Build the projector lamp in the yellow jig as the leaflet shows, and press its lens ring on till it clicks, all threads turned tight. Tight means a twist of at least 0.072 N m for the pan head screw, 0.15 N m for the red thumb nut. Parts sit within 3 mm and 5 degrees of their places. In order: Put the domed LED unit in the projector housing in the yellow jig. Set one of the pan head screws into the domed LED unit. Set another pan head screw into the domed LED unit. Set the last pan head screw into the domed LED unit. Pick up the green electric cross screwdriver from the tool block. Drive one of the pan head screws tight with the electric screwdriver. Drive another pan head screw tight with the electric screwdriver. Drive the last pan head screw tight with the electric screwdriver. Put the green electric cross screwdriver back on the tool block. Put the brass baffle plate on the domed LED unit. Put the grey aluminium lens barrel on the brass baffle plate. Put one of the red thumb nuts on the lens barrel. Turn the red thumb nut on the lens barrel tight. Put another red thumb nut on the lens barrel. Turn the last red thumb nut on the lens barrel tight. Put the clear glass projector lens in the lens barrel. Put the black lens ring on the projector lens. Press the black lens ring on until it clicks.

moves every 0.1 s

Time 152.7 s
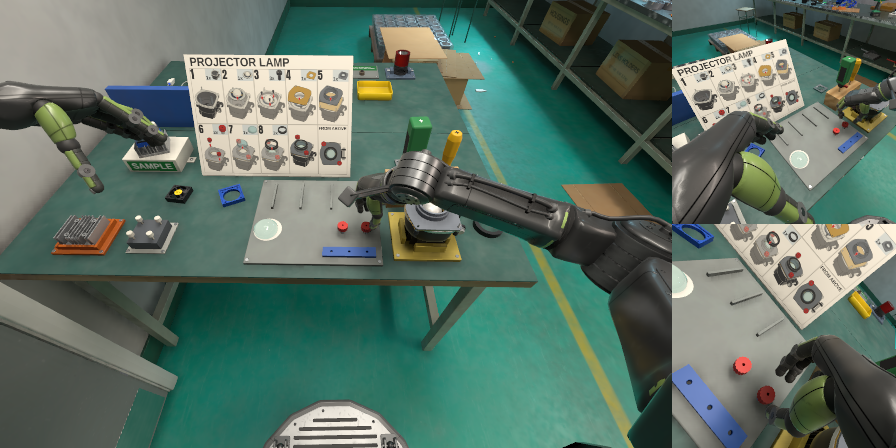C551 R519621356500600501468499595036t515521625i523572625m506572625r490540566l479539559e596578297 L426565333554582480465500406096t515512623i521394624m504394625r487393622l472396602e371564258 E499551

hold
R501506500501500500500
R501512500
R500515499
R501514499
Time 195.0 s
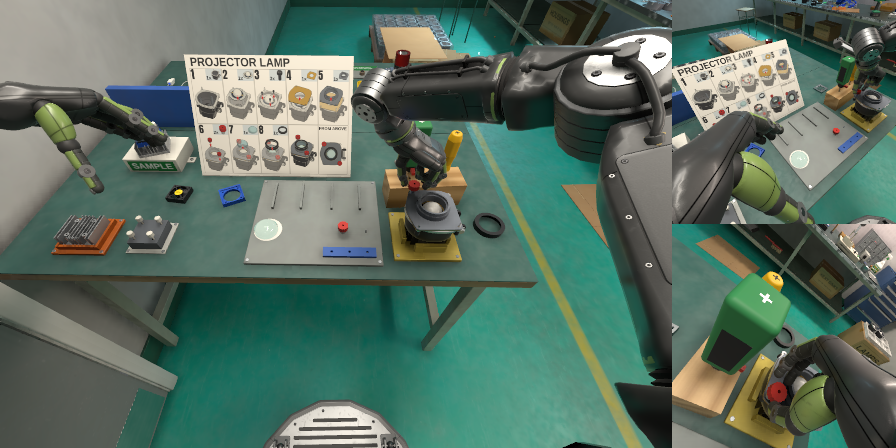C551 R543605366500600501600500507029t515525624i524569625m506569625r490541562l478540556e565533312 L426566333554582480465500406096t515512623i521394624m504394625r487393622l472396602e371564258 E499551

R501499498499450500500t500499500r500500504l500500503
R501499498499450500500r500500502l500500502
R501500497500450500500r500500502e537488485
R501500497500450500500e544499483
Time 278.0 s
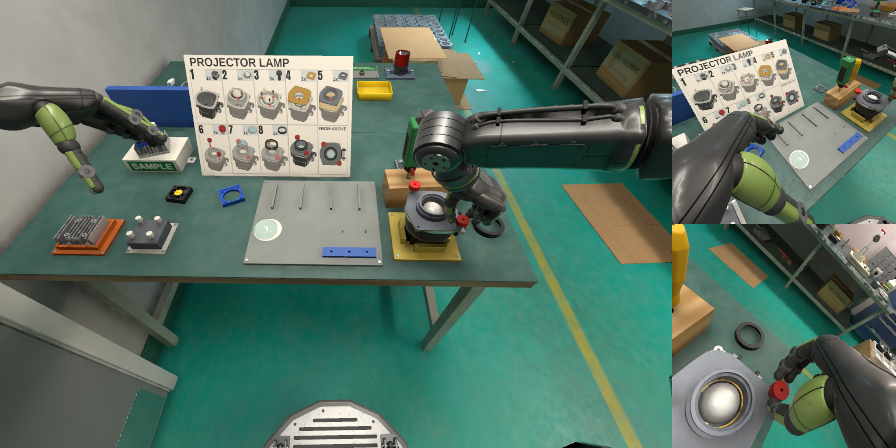C551 R562607341500600501599499512029t517526624i524567624m507572625r490542558l478541553e598537300 L425566333554582480465500406096t515512623i521394624m504394625r487393622l472396602e370564257 E499551

Rt498497501i500505501r500499504l500499503
Ri500500501m500498500r500500504l500500503
Ri500497500r500500502l500500502
Rt500501500r500500502
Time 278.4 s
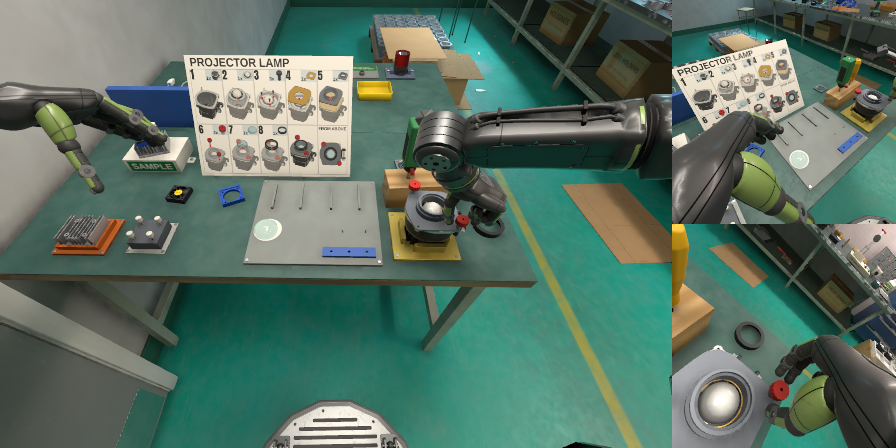C551 R562607341500600500599500512033t515523625i524571625m506570625r490541563l478540557e598537300 L425566333554582480465500406096t515512623i521394624m504394625r487393622l472396602e370564258 E499551

Rr500500502
Rt500505500i500495500m500495500r500499502l501499502
Ri500491500
R501499498500501500500t500505500i500496500m500495500
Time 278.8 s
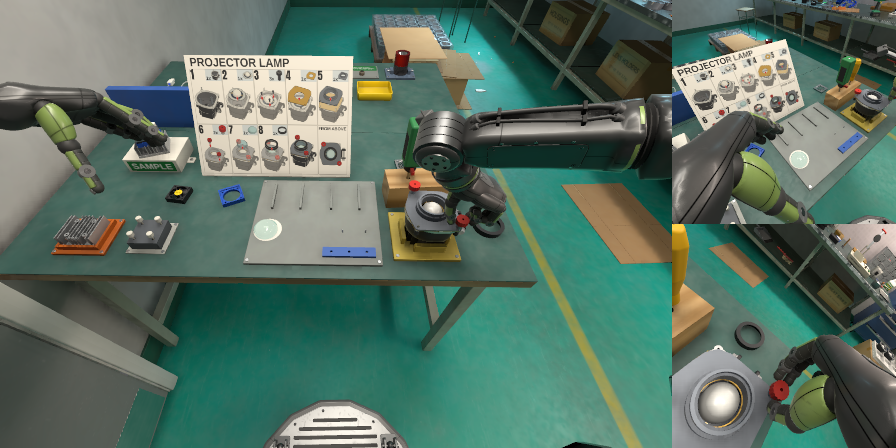C551 R562607341500600500599500512023t515527625i524564625m507566625r490540566l479539560e598537300 L426566333554582480465500406096t515512623i521394624m504394625r487393622l472396602e370564258 E499551

Rt500505500i500496500m500499500
Rt500501500i500499500m500499500
R500499499500501501500t500506498i499496499m500496498r500500499l500501499
R500500498500502501500t501514495i499493498m499492497r500500497l501500497
R501500499500504500500t502521492i498489496m499489495
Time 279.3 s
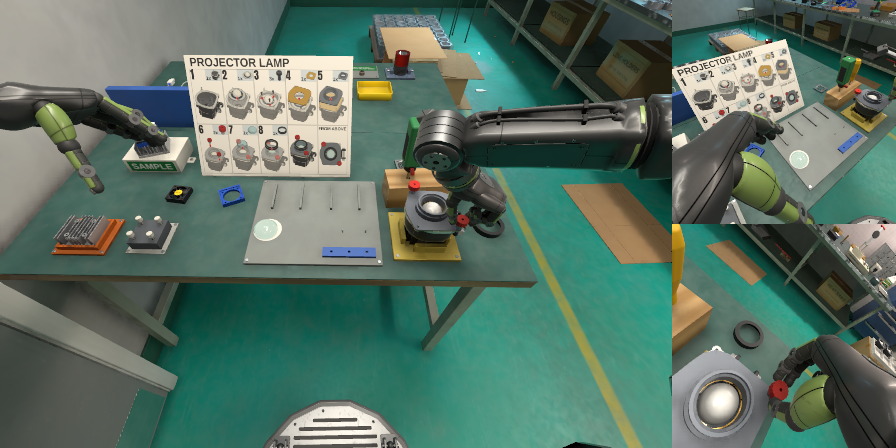C551 R562607341500600500600500510018t516531624i524564625m506564625r490540565l479539559e598538300 L425566333554582480465500406096t515512623i521394624m504394625r487393622l472396602e370564258 E499551

R501499499500507500500r500500497l501500497
R501499498500510500500i498488496m500490496r500500497l501500497e492495504
R501499498500512500500t502516495i499490497m500492497e490490504
R501498498500508500500t502518494m500491497r500500497l500500498
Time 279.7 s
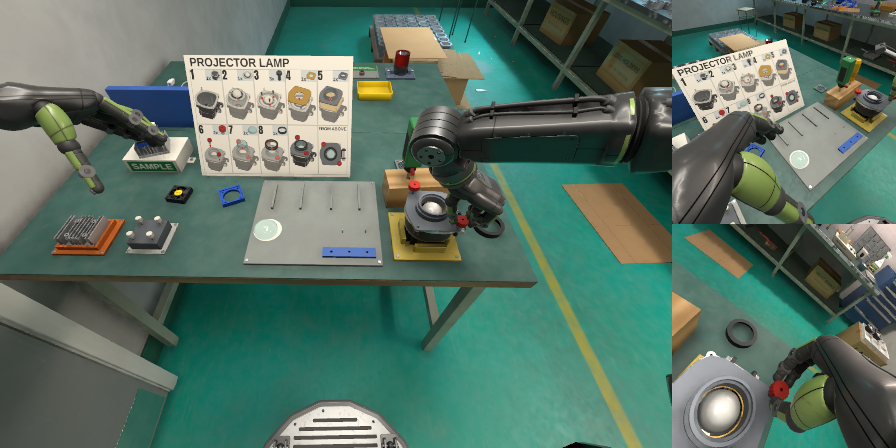C551 R562607341500600500600500497017t514531623i524562625m506563625r490540561l479539555e595536301 L425566333554582480465500406096t515512623i521394624m504394625r487393622l472396602e370564257 E499551

Rt503520493i498490497m499490496r500501497l500500498
Rt504520493l500501498
Rr500501498l500501498
R501499498500501500500
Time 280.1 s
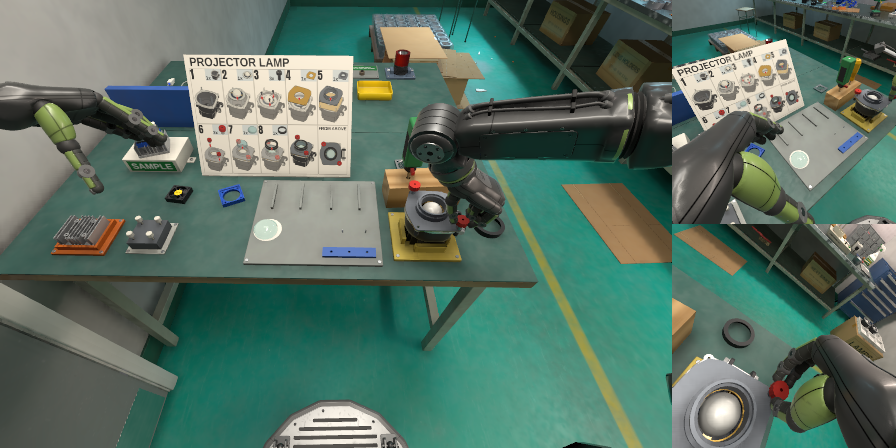C551 R562607341500600500600500494016t514532623i524562625m505563625r490541558l479540552e595535301 L426566333554582480465500406096t515512623i521394624m504394625r487393622l472396602e370563257 E499551

R501499498500505500500t505520493r500501498l500501499
R501499498500509500500
R501499498500511500500e493496503
R501499498500511500500m500490496r499501499l500501499e489491504
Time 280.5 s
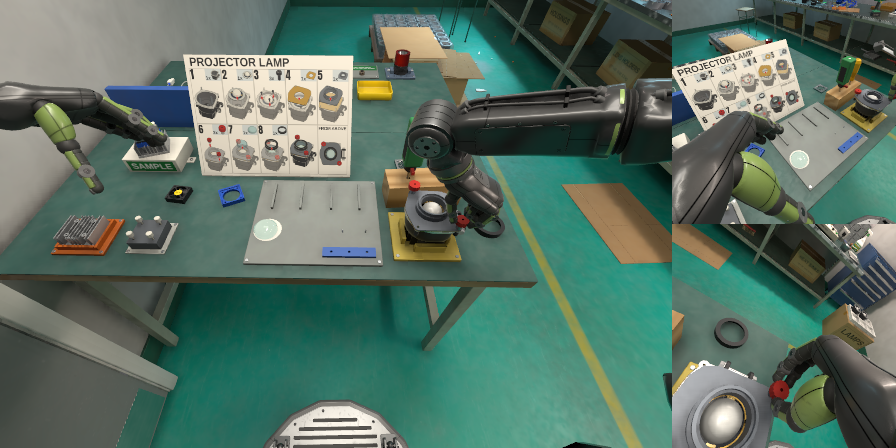C551 R562607341500600501598500481016t512532623i524562625m505563625r490542557l478541552e593535302 L425565333554582480465500406096t515512623i521394624m504394625r487393622l472396602e370563257 E499551

R501499498500507500500
Rt508520493r500502499
hold
hold
R501499498499508500500
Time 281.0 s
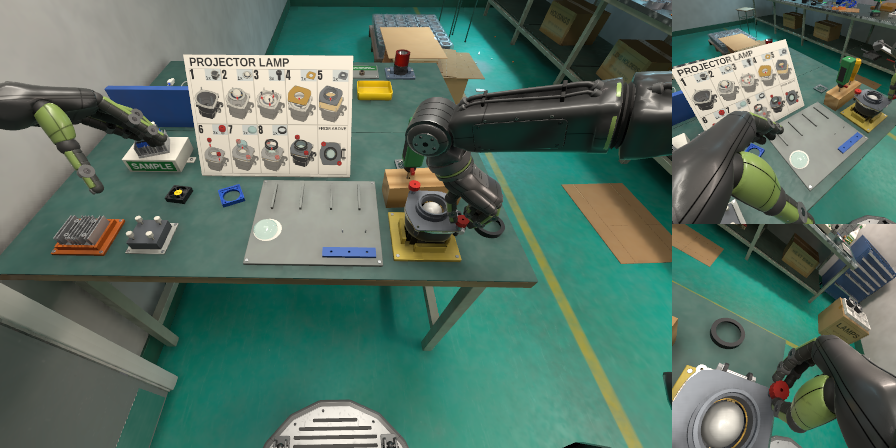C551 R562607341500600501597500477016t512532623i524562625m506564625r490543556l478542551e592533303 L426565333554582480465500406096t515512623i521394624m504394625r487393622l472396602e370563257 E499551

R501499498499516500500
R500499498500519500500t509520493i498490496e491498504
R500499497500518500500e490493503
R500498498500511500500
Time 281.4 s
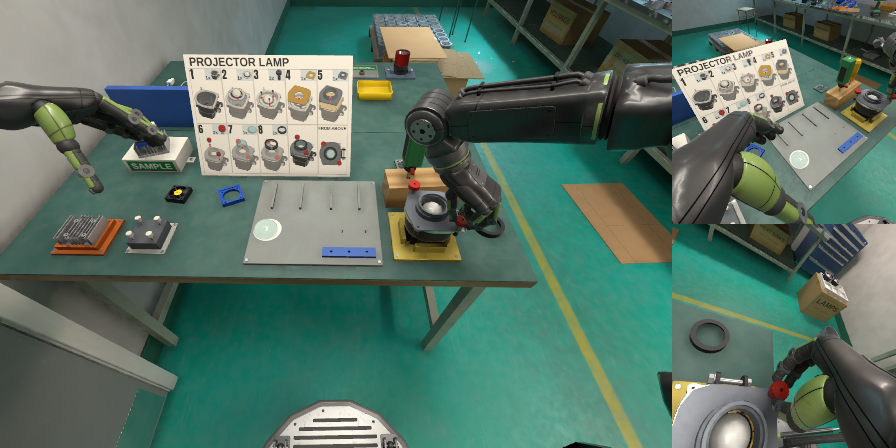C551 R562607341500600500589500454016t512532623i525562625m506563625r490543556l478542551e589532304 L425565333554582480465500406096t515512623i521394624m504394625r487393622l472396602e370563257 E499551

Rt511520493i497490497
R501499498
hold
R501499498500502500500e497497501
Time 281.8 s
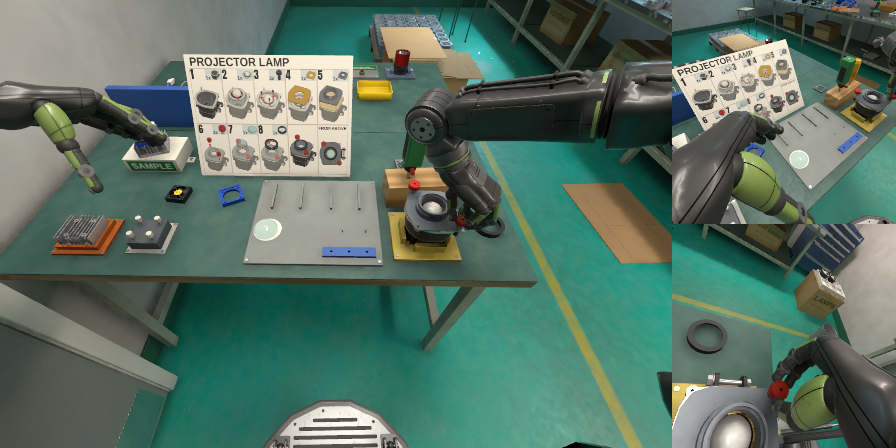C551 R562607341500600500588500453016t512532623i525562625m506563625r490543556l478542551e588532304 L425565333554582480465500406096t515512623i521394624m504394625r487393622l472396602e370563257 E499551

R500499498500509500500t511520493i497488496e486484502
R500499497499515500500e472468501
R501499497500518500500e468469501
R501498498500517500500t512521493e472478501
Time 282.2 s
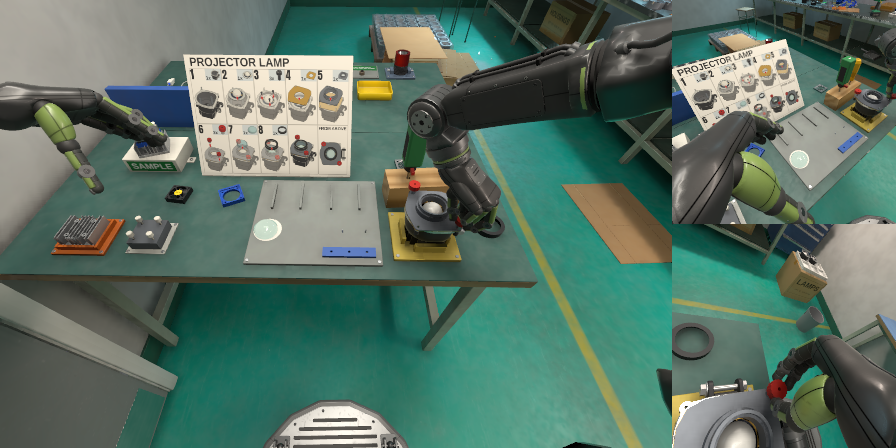C551 R562607341500600500577500436015t514531624i524563625m506560624r490543556l478542551e579522305 L426566333554582480465500406096t515512623i521394624m504394625r487393622l472396602e371564257 E499551

R502498500500511500500i497486495m500495498
hold
hold
hold
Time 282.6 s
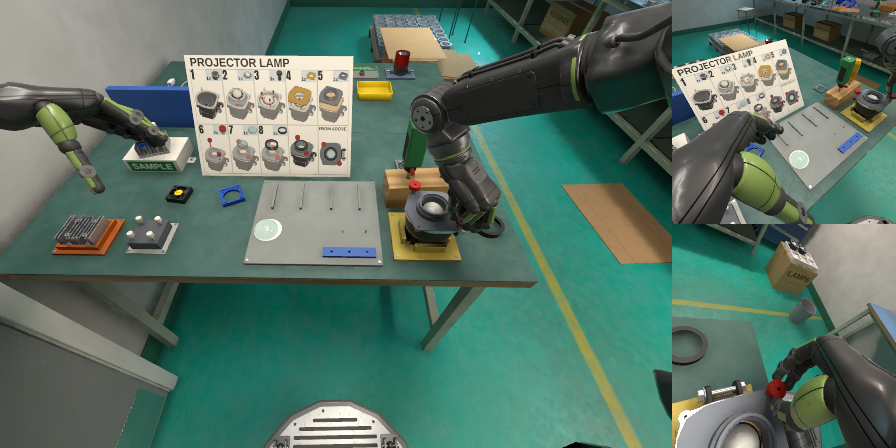C551 R562607341500600500573500431015t513531624i525563625m506560624r490543556l478542551e576520305 L426566333554582480465500406096t515512623i521394624m504394625r487393622l472396602e371564258 E499551

hold
Rt509516495i497489496m500497499
Rt503505499i499496499m500499500
Rt500499500i500501500m500501500
Rt500497500i500503500m500503500
Rt501495500i500505500m500505500
Rt502494500i499506499m500508500r500498504l500499504
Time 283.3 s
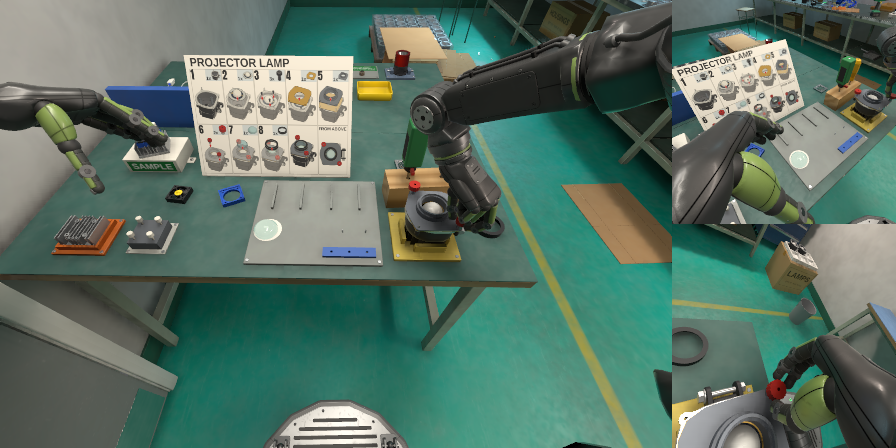C551 R562607341500600500572500431022t513528624i525566626m506564624r490543556l478542551e576520305 L426566333554582480465500406096t515512623i521394624m504394625r487393622l472396602e371564258 E499551

Ri499504500m500506501l500499503
Rt502498501r500498507l501498506
Rm501501501r500499504l500500503e497499500
Ri500499500r500500504l500500503
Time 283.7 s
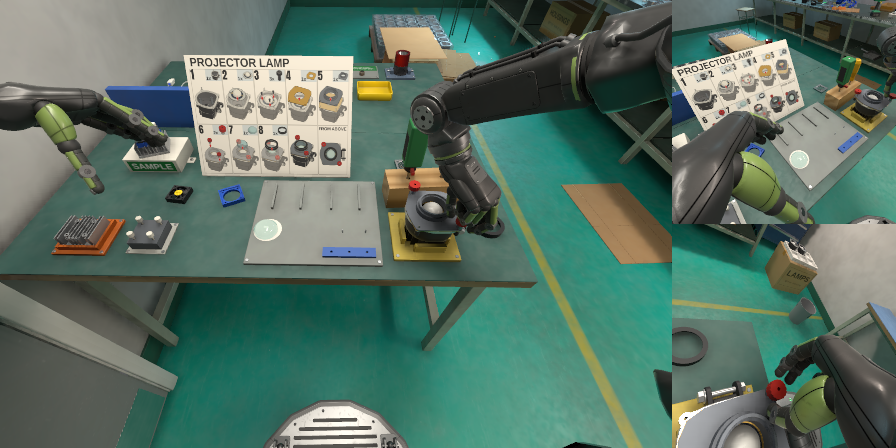C551 R562607341500600500572500431032t515524625i524571625m506570625r490541562l478540556e575520305 L426566333554582480465500406096t515512623i521394624m504394625r487393622l472396602e370564257 E499551

R501499499500498500500r500500502l500500502
R501499499500491501500r500500502e505501499
R501499499500483501500r500500502e513505498
R501499499501473500500l501500501e521510497
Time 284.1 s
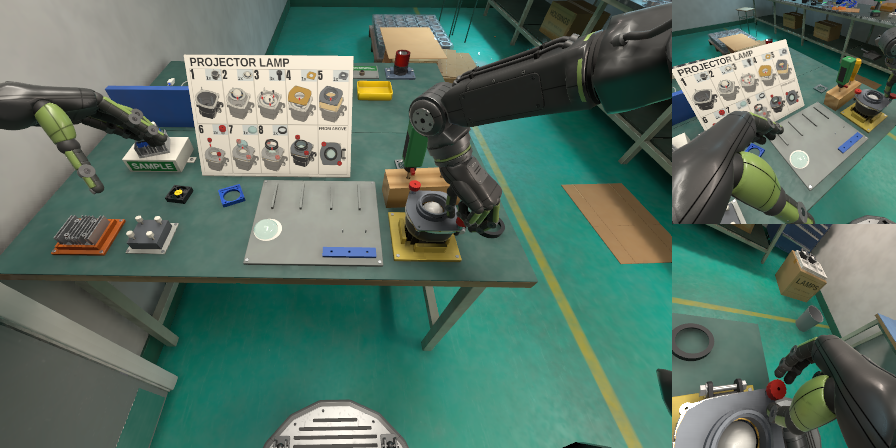C551 R562607341499600499581500441031t515524625i524570625m507570625r490541565l478540558e578520304 L426566333554582480465500406096t515512623i521394624m504394625r487393622l472396602e371564258 E499551

R501500499501463500500r500499501e525510495
R501499499501455501500e526507492
R501499499500450500500l500499501e530508489
R501500499500448500500e538514485
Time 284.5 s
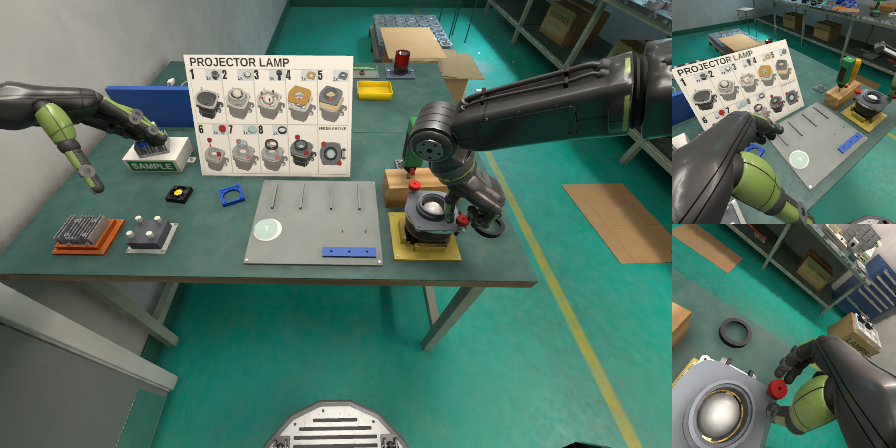C551 R562607341500600500600500501031t515524625i524570625m507570625r490540566l479540559e590524301 L426565333554582480465500406096t515512623i521394624m504394625r487393622l472396602e371564258 E499551

R501500499500448500500e541517481
R502499500501448501500e542515475
R502499500501449501500e542514470
R501499499500456500500e537517471
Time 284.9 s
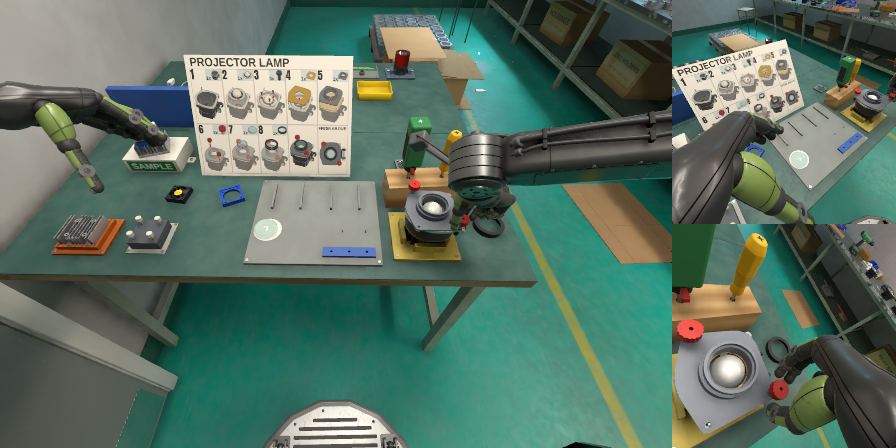C551 R562607341500600500571500570031t515524625i524570625m507570625r490540566l479539560e608530291 L426565333554582480465500406096t515512623i521394624m504394625r487393622l472396602e370564258 E499551

R501499499500466500500
R501499500501481500500e516511485
R501499500501493500500
hold
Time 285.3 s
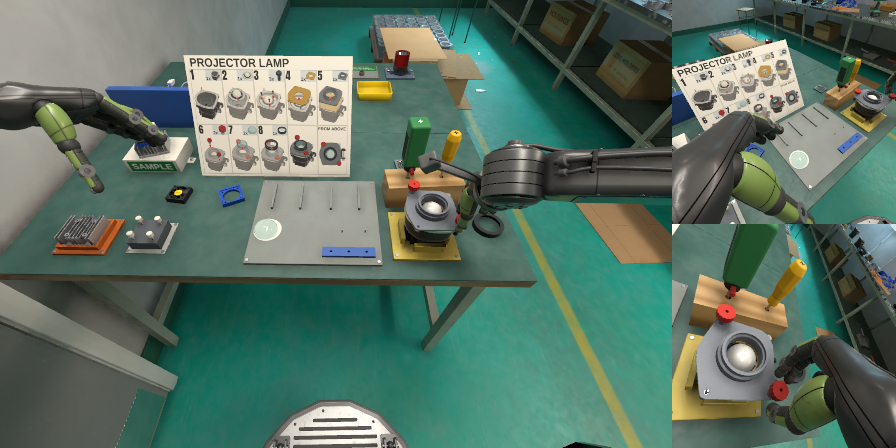C551 R562607341500600501544499590031t515524625i524570625m507570625r490540566l479539560e615535284 L425565334554582480465500406096t515512623i521394624m504394625r487393622l472396602e370564258 E499551

hold
R501500499t500507500i500495500m500495500
R501501499
R501501499500502500500t500506500i500495500m500494500
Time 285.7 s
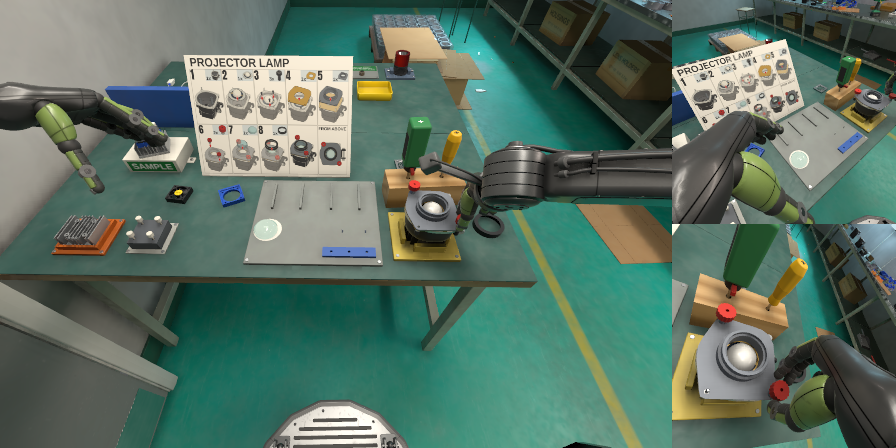C551 R563607341500600501545499590023t515529625i524566625m507566626r490540566l479539560e616535284 L425566334554582480465500406096t515512623i521394624m504394625r487393622l472396602e370564258 E499551

R501500499500506500500t500502500i500499500m500499500
R501499499500514500500t501509497i499496499m499496498r500500499l500500499
R500499499500522500500t502518494i499492498m499492497r500500497l501500497
R500499500500531500500t502523491i498489496m499489495e477497523
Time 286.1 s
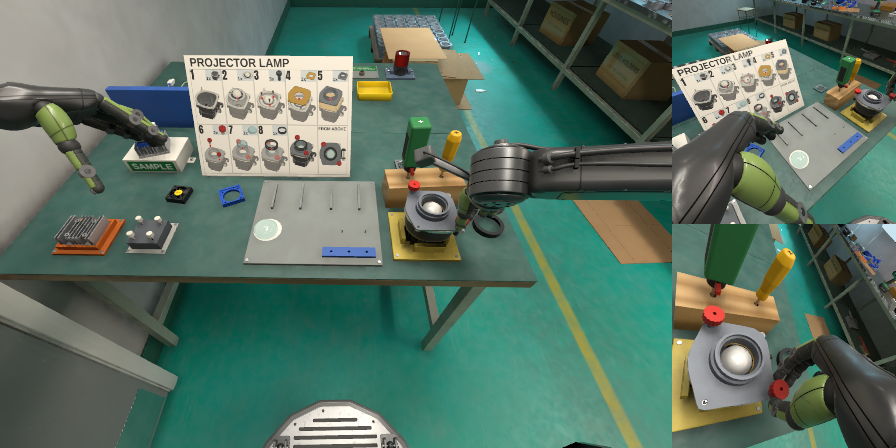C551 R563608341500600501561499579018t515531624i524564625m506564625r490540565l479539559e612535288 L425566334554582480465500406096t515512623i521394624m504394625r487393622l472396602e370564258 E499551

R500499500500538500500r500500497l501501497
R500498499500540500500i498489497m500489496r500500497l501501497
R500498498500538500500t508521493e476502520
R501498498500532500500t511521493i499492498r500500497l500500498
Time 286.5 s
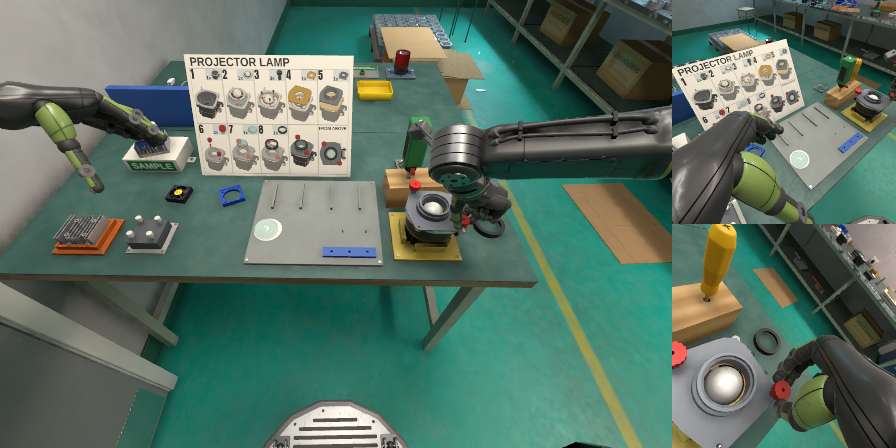C551 R562608341500600500594500535015t507533623i524561625m507565625r491540561l479540555e601535297 L426566333554582480465500406096t515512623i521394624m504394625r487393622l472396602e371564257 E499551

R501498497500526500500t513521493m499487494r500500497l500500498
R501498497500515500500t514520493l500500498
R501498498500506500500t515518494m499488495r499501498l500501498
Ri497491497m499491497
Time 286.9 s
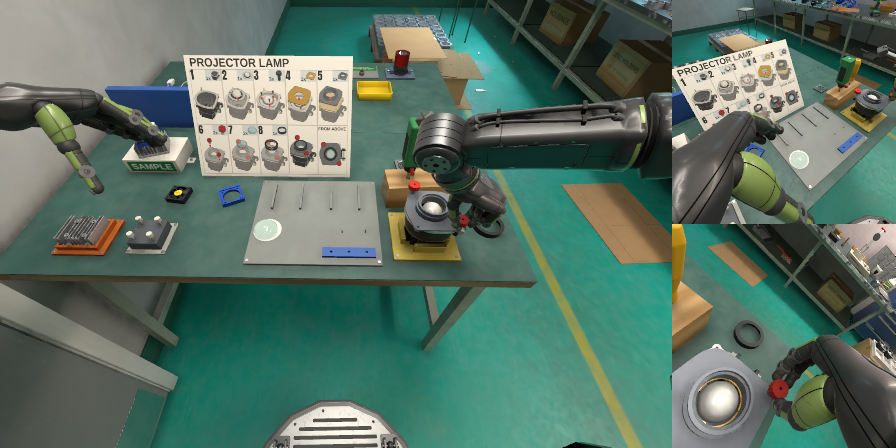C551 R562608341500600500599500511015t510533623i525563625m506563624r490540558l479540552e598537300 L425566333554582480465500406096t515512623i521394624m504394625r487393622l472396602e370564257 E499551

Rl500501499
Rt513518494m500493497r500501499l500501499
hold
R501499500500504500500t514517494i497489496r500501499l500501499
R500499500500511500500
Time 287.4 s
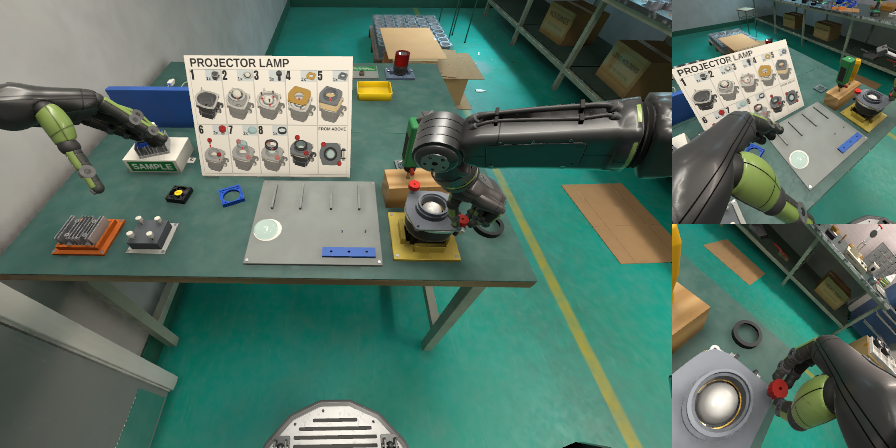C551 R562608341500600500600500507015t510533623i524563625m506562624r490541556l478542551e597537301 L425566334554582480465500406096t515512623i521394624m504394625r487393622l472396602e370564258 E499551

R500499500500516500500e491498505
R500498500500518500500t516521493i497488496m499492497r500502499e489493505
R501498499500514500500m499490496
Rt510522492e495496502
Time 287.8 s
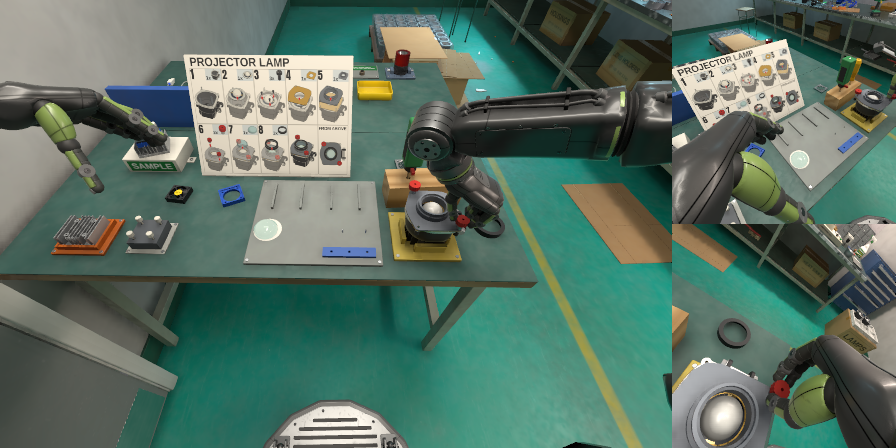C551 R562607341500600500599500486015t521533624i524563625m505564625r490543556l478542551e594535302 L426566333554582480465500406096t515512623i521394624m504394625r487393622l472396602e371564257 E499551

Rt503520492m500488495
Rt501519493
hold
Rt500510497i499494498m500494498
Rt501500500i500499500m500499500
Rt501498500i500502500m500502500
